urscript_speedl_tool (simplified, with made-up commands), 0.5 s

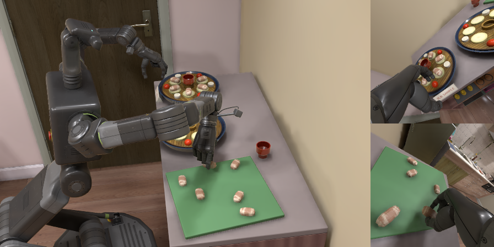R 36 1007 1165, 0 100 0, -25 0 -97, 13, tips 15 27 124, 15 66 125, 7 43 71, -10 40 63, -22 40 57. L -189 945 1715, 0 100 0, -100 0 -5, 62, tips 15 -8 124, 24 -85 126, 6 -86 126, -10 -40 66, -22 -39 60. Base. Camera 1063, -3 58 81, 100 5 0

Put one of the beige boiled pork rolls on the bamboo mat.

right: speedl(in_tool([-0.024, -0.027, -0.036, 0.00, 0.00, -0.03]), a=5)
right: rq_move(255)
right: set_thumb([0.000, 0.000, 0.000])
right: set_index([0.000, 0.000, 0.000])
right: set_middle([0.000, 0.000, 0.000])
right: set_ring([0.000, 0.000, 0.000])
right: set_little([0.000, 0.000, 0.000])
left: speedl(in_tool([0.000, 0.000, 0.000, 0.00, 0.00, 0.00]), a=5)
left: rq_move(89)
left: set_thumb([0.000, 0.000, 0.000])
left: set_index([0.000, 0.000, 0.000])
left: set_middle([0.000, 0.000, 0.000])
left: set_ring([0.000, 0.000, 0.000])
left: set_little([0.000, 0.000, 0.000])
set_base([0.000, 0.000, 0.000])
